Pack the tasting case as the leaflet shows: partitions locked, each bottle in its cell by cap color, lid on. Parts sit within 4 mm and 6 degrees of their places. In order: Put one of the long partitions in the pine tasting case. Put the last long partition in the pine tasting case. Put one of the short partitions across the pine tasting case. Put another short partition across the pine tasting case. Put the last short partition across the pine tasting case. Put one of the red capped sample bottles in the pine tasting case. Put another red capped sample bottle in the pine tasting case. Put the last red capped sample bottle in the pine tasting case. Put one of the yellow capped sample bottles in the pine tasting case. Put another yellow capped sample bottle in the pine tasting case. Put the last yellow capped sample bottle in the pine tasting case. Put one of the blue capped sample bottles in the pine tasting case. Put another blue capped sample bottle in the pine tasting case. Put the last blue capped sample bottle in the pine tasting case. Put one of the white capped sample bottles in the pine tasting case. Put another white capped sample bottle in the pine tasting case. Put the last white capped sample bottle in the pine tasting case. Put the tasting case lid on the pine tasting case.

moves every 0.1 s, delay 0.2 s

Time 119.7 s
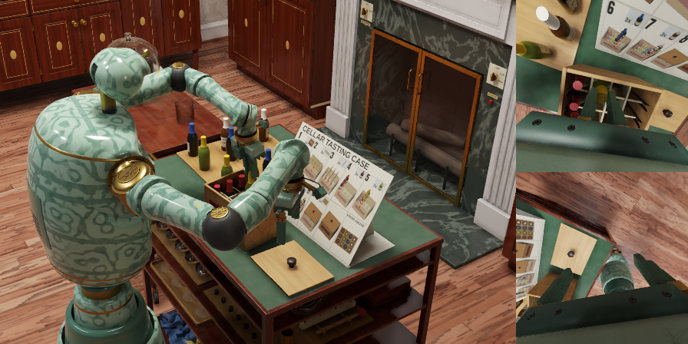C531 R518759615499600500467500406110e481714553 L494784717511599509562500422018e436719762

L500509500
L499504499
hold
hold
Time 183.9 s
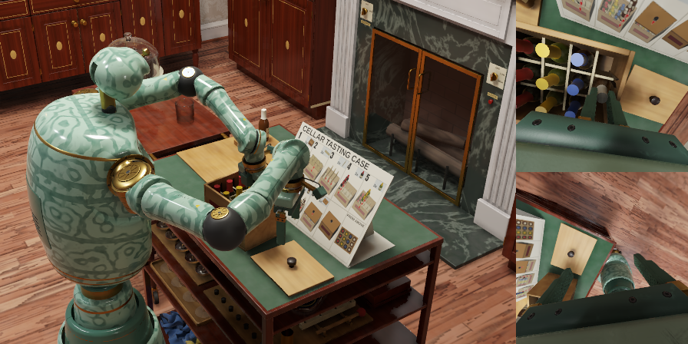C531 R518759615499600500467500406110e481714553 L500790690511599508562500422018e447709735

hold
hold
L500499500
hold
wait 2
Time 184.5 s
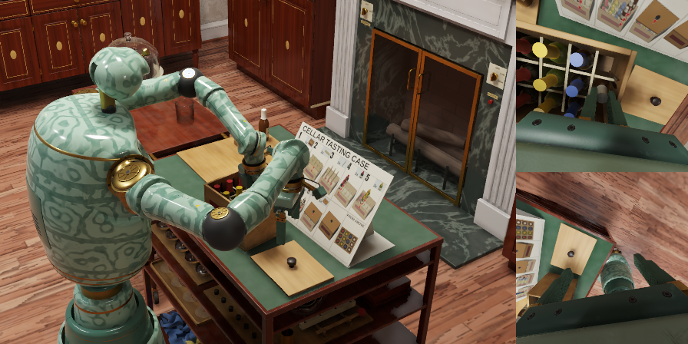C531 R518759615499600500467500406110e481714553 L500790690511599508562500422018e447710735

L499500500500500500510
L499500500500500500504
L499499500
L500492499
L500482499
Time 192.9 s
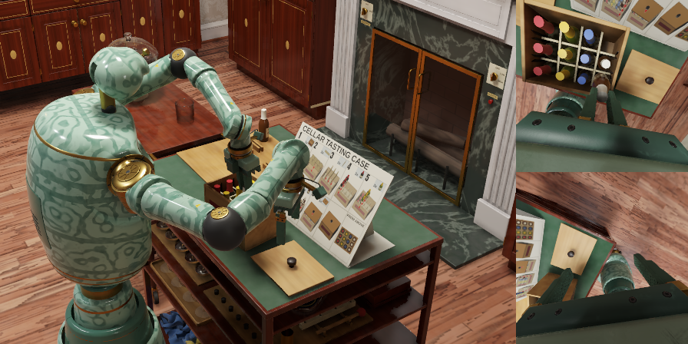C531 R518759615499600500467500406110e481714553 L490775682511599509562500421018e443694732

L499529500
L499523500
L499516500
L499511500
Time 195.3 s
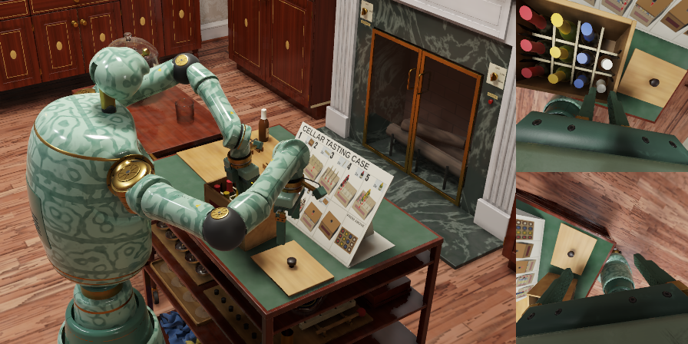C531 R518759615499600500467500406110e481714553 L489777682511599509562500421022e444695732

hold
hold
L499500500
hold
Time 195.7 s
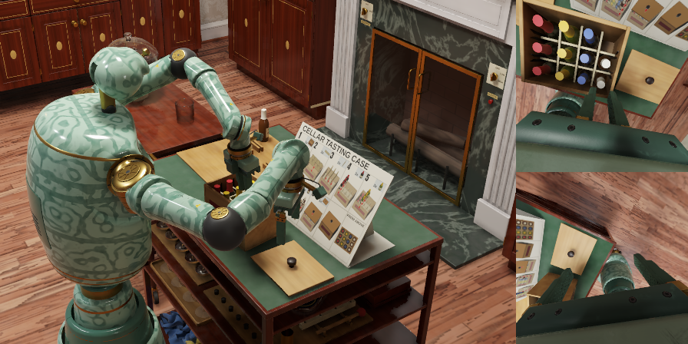C531 R518759615499600500467500406110e481714553 L490773682511599509562500421022e443693732

B501501494
B502502480
B504502464
B506503450
B508505438
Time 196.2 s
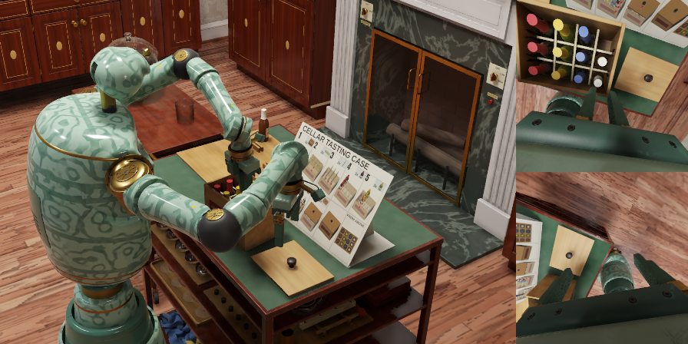C531 R516759608499600500462500408110e475714549 L491773678511599508558500418022e448693730

B509505431
B509505430
B508505432
B507504438
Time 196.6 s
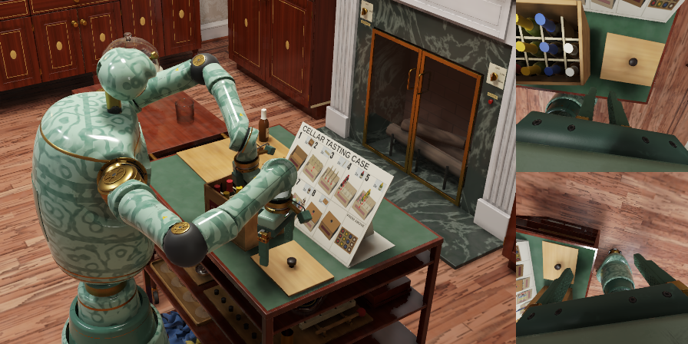C531 R507759587499600500445500417110e456714536 L496773659513599506541500409022e463693719

B506504449
B505503464
B503501481
hold
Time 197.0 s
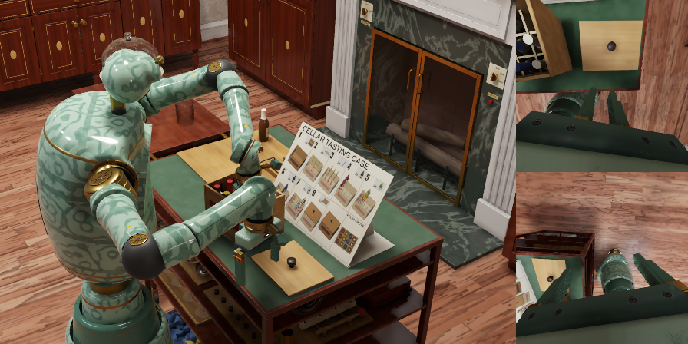C531 R497759571499600501433500426110e439714529 L497773644513599504527500404022e474693708

hold
hold
hold
hold
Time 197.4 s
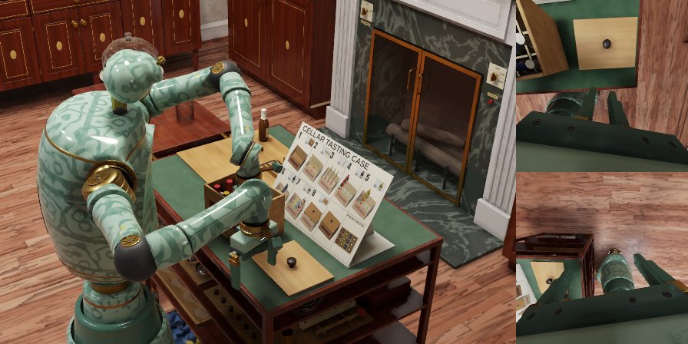C531 R497759570499600500432500427110e438714528 L498773643514599504526500403022e475693707

hold
L500499511500500500514
L500500523500499500500
L501500538500499499500
L501500548501498499500
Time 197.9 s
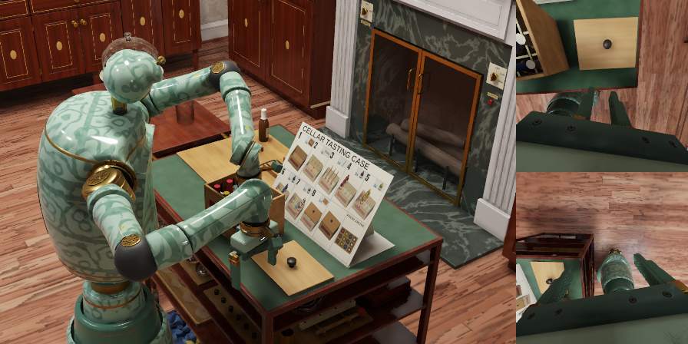C531 R497759570499600501432500426110e438714528 L498773646513599504526500403036e475692712

L502499554501498499500
L502499556501498499500
L501500557501497499500
L501500557502497499500
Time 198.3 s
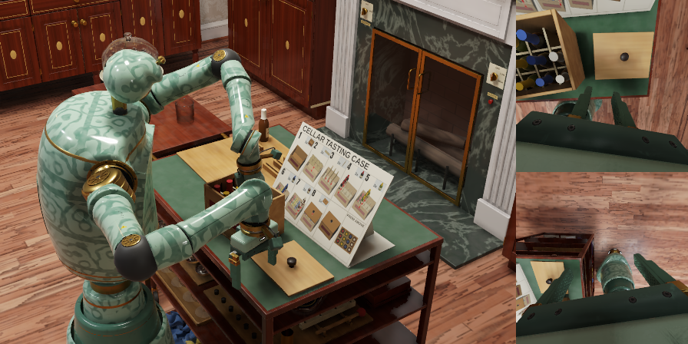C531 R497759570499600501432500426110e438714528 L498773666515599504528500404036e474689731

L502500557502497499500
L502500557502496498500
L502500557502496498500
L502500557502497499500
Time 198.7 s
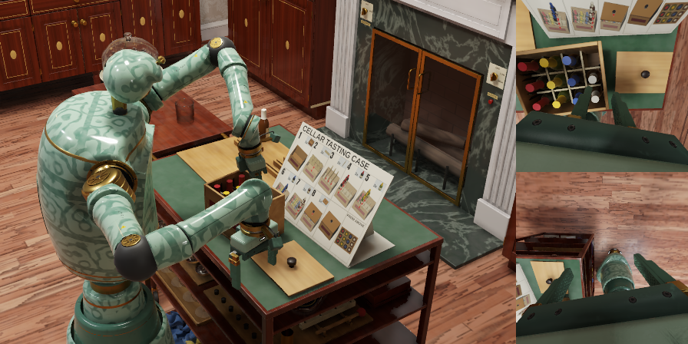C531 R497759570499600501432500426110e438714528 L499773690517598506532501405036e467688751

L502500557502496499500
L502500557502496498500e473515544
L502500557502496498500e470521545
L502500558502496498500e468526542
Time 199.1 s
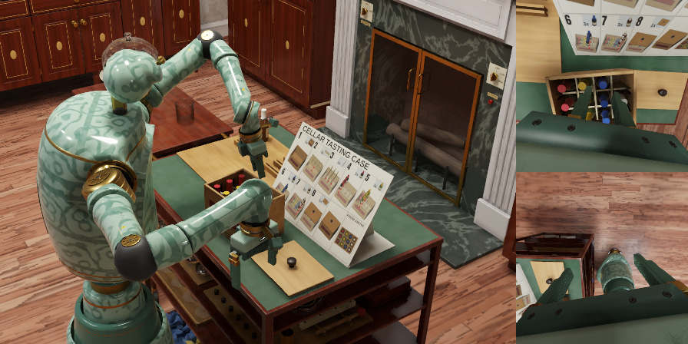C531 R497759570499600501432500426110e438714528 L500774714518598509538501407036e456692770

L502500558502496498500e466527538
L502500558502496498500
L502499557502496498500e465522527
L502500557502496498500e466523523
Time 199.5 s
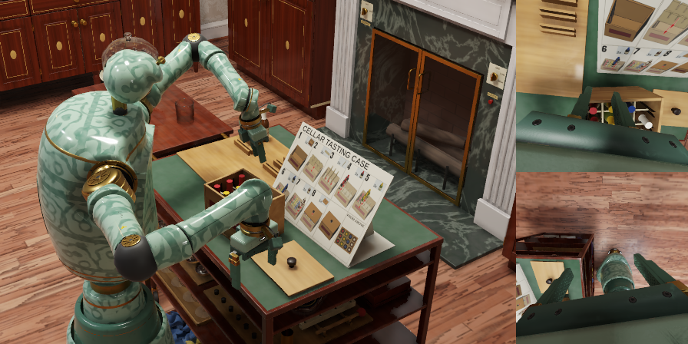C531 R497759570499600501432500426110e438714528 L501773737521597511543501410036e442703787

L502500558503496498500e468522519
L502499558503496498500
L502499558502495498500
L502500558502495498500
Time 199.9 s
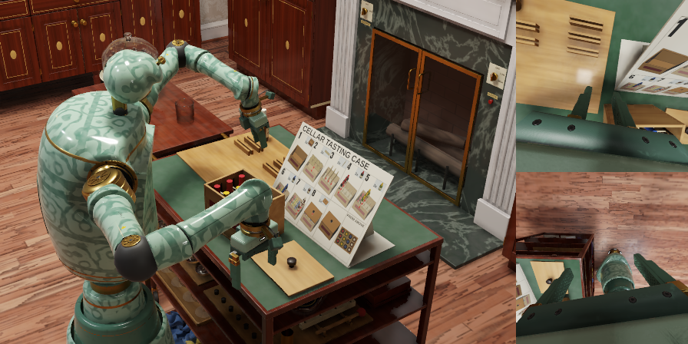C531 R497759570499600500432500426110e438714528 L501773761523596515548502412036e428712795

L502500557502496498500
L502500557502497498500
L502499557501496498500
L502500557501496498500
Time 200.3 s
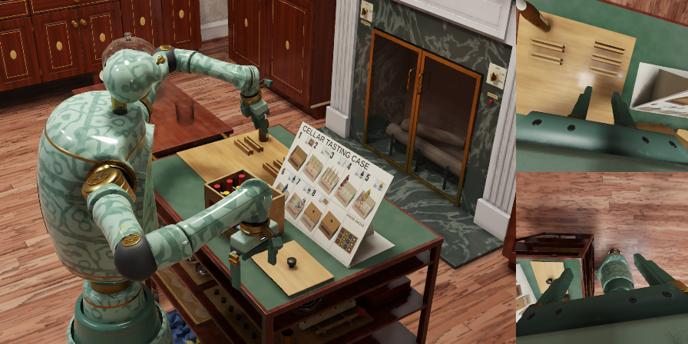C531 R497759570499600500432500426110e438714528 L502773785524595518553503415036e419717798

L502499557502497498500
L502499557502497498500
L502499556501497498500
L502499556501497498500
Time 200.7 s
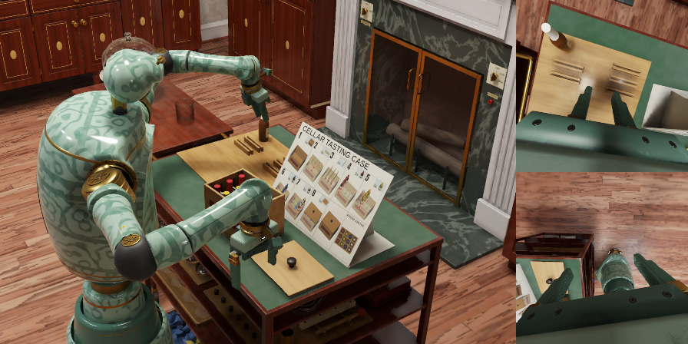C531 R497759570499600500432500426110e438714528 L503774809525595521557503418036e416719798

L502499556502497498500
L503499555502497498500e518493496
L503501550e522493494
L502503543502498498500e523497494
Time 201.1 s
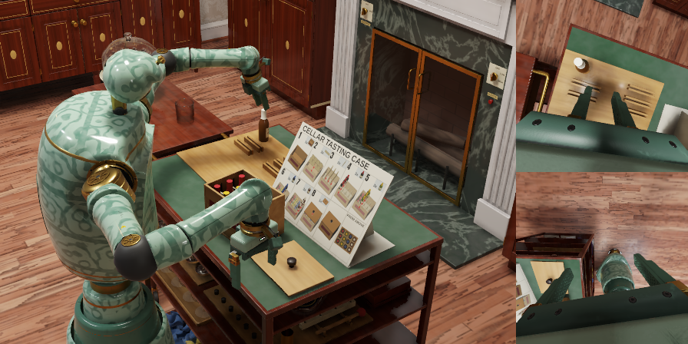C531 R497759570499600500432500426110e438714528 L503774833526594523560503420036e421718797

L502509529
L502513514
L501513505
L500508502
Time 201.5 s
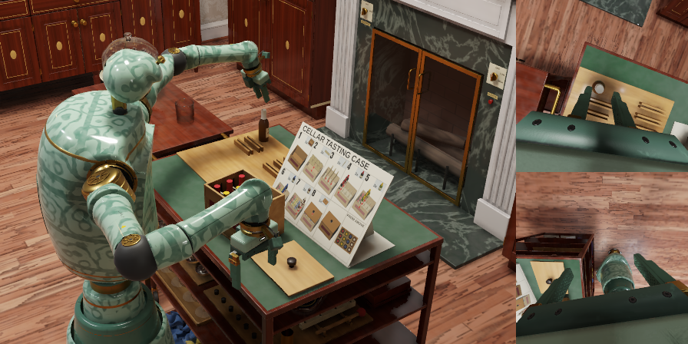C531 R497759570499600500432500426110e438714528 L504777848527593524562503421036e428718795

L500504500
hold
hold
L500500500
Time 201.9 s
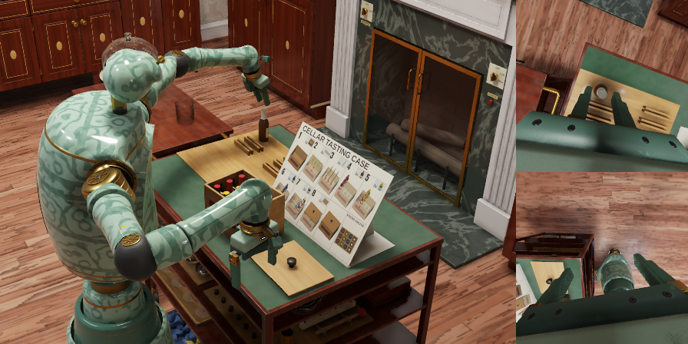C531 R497759570499600500432500426110e438714528 L504780849527593525562503421036e429719795

hold
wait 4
L500499499
hold
hold
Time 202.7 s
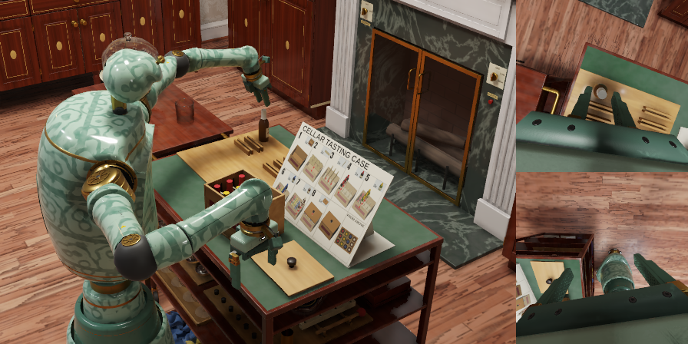C531 R497759570499600500432500426110e438714528 L504780848527593525562503421036e429719795

hold
L500505499
L501512497499500500500
L501516497
L500516498
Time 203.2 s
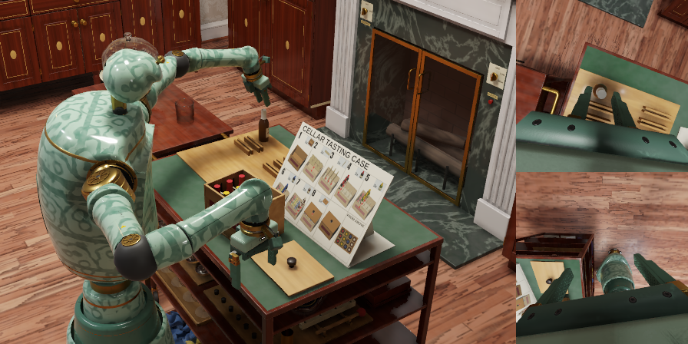C531 R497759570499600500432500426110e438714528 L504782848527593525562503421036e430720795

L500514499
L500512500
L500507500
L499502500
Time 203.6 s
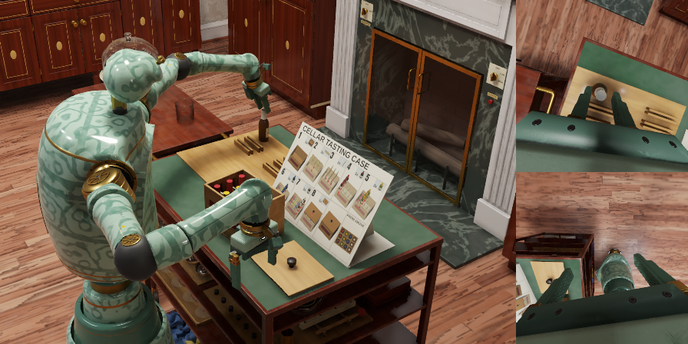C531 R497759570499600500432500426110e438714528 L504788847527593524562502421036e431722795

hold
L499499500500500500464
hold
hold
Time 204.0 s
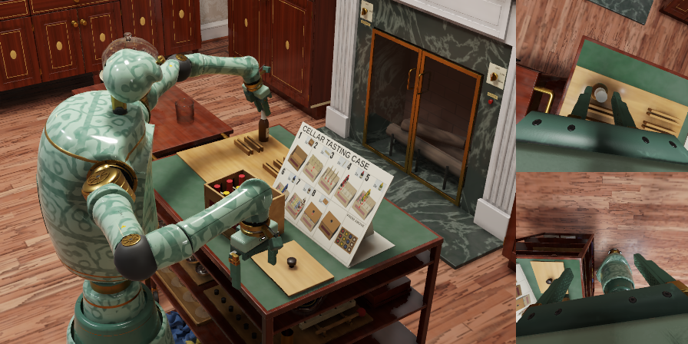C531 R497759570499600500432500426110e438714528 L504790847527593524562502421036e431722795

hold
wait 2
L500489500
L500476500
L500461499
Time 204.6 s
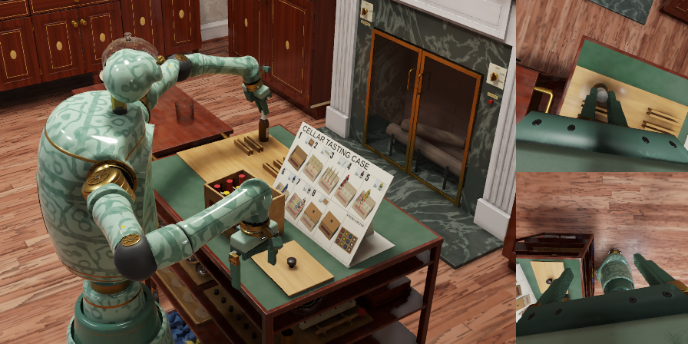C531 R497759570499600500432500426110e438714528 L504789847527593524562502421018e431722795

L499451499
L499445499
L499444496500500500500
Re500501500 L500449484e493482500
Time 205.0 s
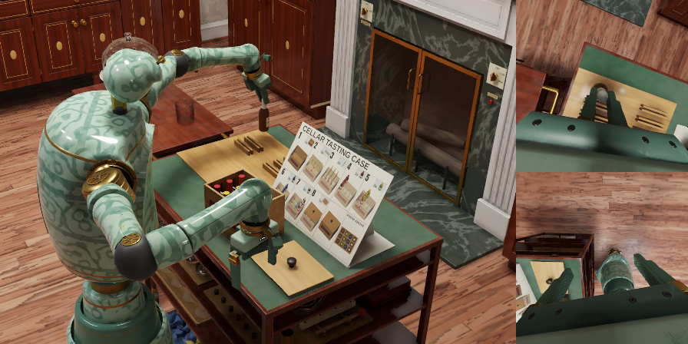C531 R497759570499600500432500426110e438714528 L504772847527593524562503421018e428716795

L501458470e488485502
L501473457e482494504
L500487448e483501505
L501494444
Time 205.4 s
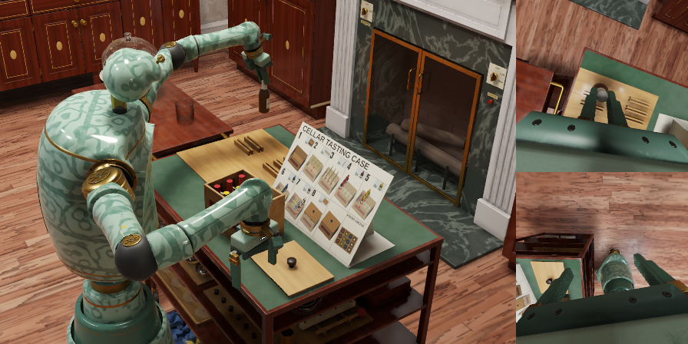C531 R497759570499600500432500427110e438715528 L505753839527593525562503422018e423711796

L500497442
L500497442
L501497442
L501497442
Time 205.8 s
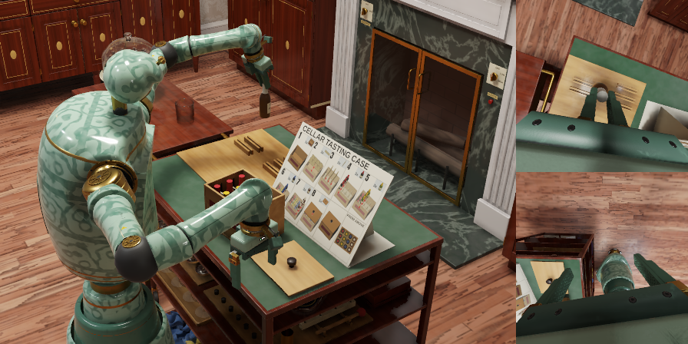C531 R497759570499600500432500426110e438715528 L505751816527593525562503422018e419712797

L501498442
L501498442e511486495
L501497442
L500497442
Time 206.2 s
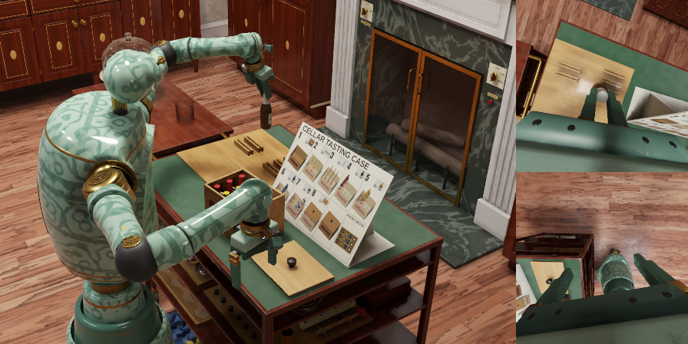C531 R497759570499600500432500426110e438715528 L506750792528593525562502422018e422709796

L500498442
L501497442
L501497442
L500497442e527474478
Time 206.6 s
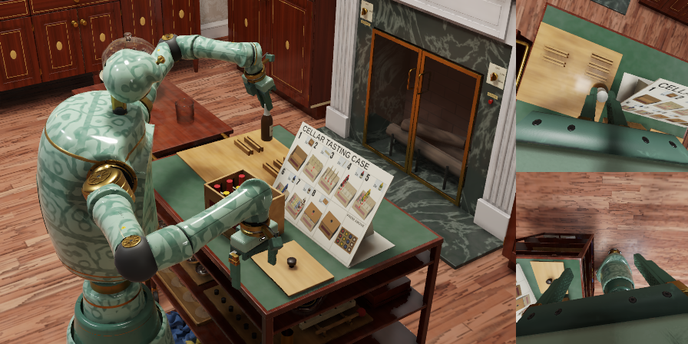C531 R497759570499600500432500426110e438715528 L507749768528593524562502422018e431701791

L500497442
L500496443
L500497443
L500497443
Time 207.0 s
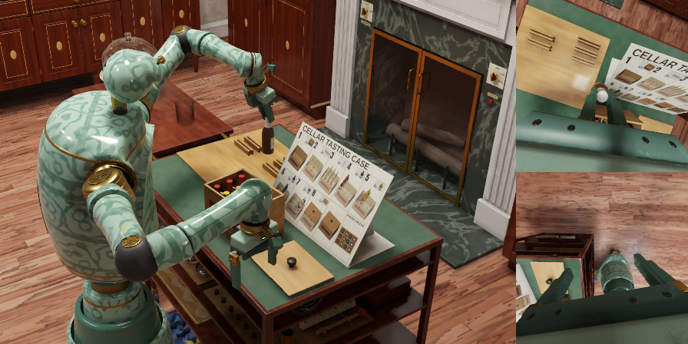C531 R497759570499600500432500426110e438715528 L508748744528593524562501422018e443691781

L501497443
L501497442
L501497444
L500499449
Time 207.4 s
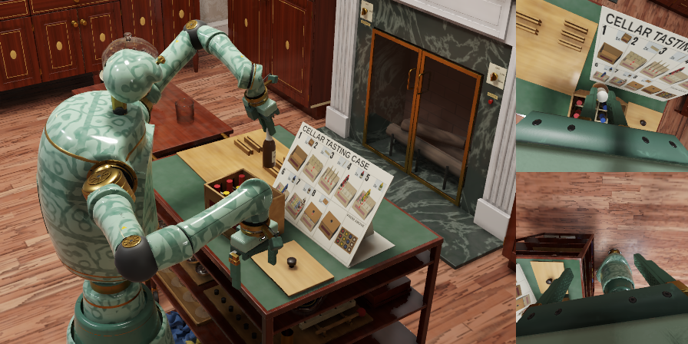C531 R497759570499600500432500426110e438715528 L508747720528593524562501422018e454682765

L500502456
L500508470500500499500
L500514485
L499513495
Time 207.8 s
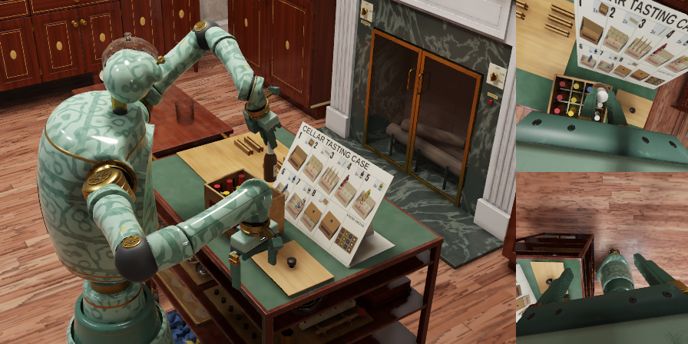C531 R497759570499600500432500426110e438715528 L509747700528593524562501422018e462678749

L499509499
L499504500
L499501500
hold
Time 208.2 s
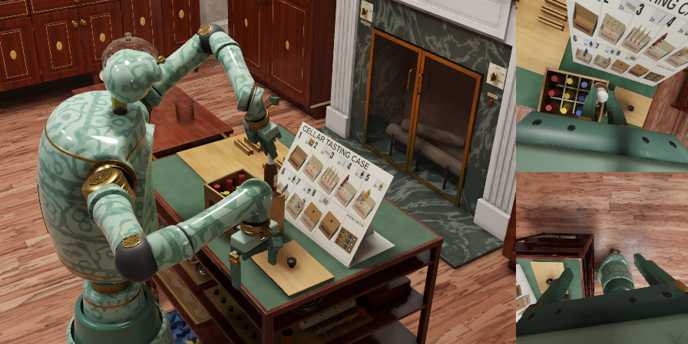C531 R497759570499600500432500426110e438715528 L509753698529593524562501422018e464680748

hold
L500505501
L501510501
L501513500
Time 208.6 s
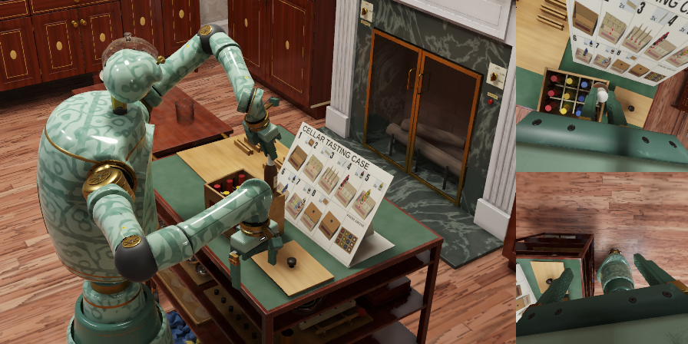C531 R497759570499600500432500426110e438715528 L509754698529593524562501422018e464681748

L500514500
L499518500
L499522500
L499522500
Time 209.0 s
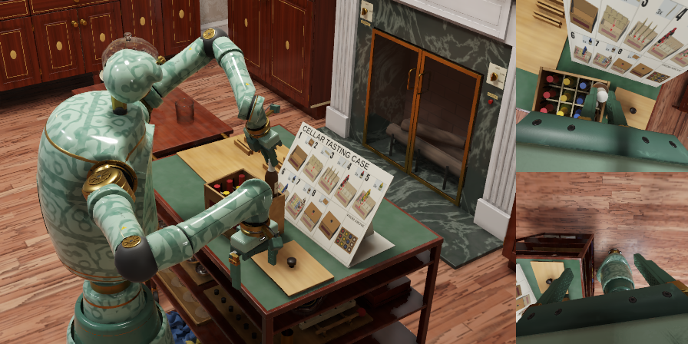C531 R497759570499600500432500426110e438715528 L509760698529593523562500422018e466684748

L499518500e507513500
L499514500
L499514500
L499518500
